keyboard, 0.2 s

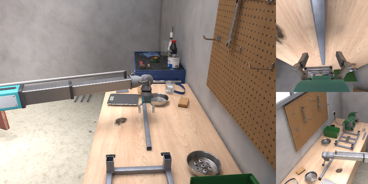R 54 658 1117, 1 94 -34, 100 0 3, 70. Camera 728, 0 42 91, 100 0 0

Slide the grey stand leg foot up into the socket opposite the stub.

> f20
